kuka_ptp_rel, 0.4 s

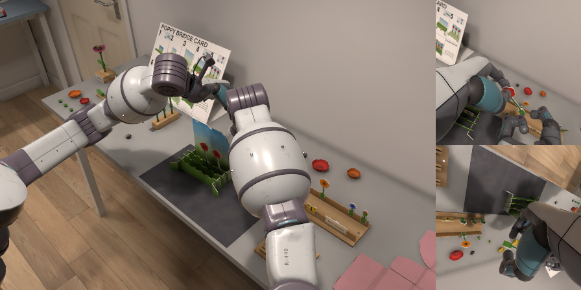R joints 128 25 -75 94 85 -71 -99, 840 97 244, 83 24 -51, -56 50 -67, 15, tips 24 33 134, 26 83 135, 9 55 86. L joints 105 41 -42 114 48 -101 118, 814 151 288, 42 -58 -70, -63 -74 23, 0, tips 27 -75 141, 30 -90 156, 8 -54 93. Torso joints 289. Base. Camera 322 -577 922, 37 67 -64, 85 -52 -4

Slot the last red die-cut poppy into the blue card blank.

R: GRIP(18.4)
R: SET_thumb({thumb_x 0.1, thumb_y 0.8, thumb_z -1.6})
R: SET_index({index_x 0.6, index_y -1.9, index_z 0.6})
R: SET_middle({middle_x 0.0, middle_y -0.1, middle_z 2.8})
L: SET_thumb({thumb_x 1.4, thumb_y 2.8, thumb_z 1.3})
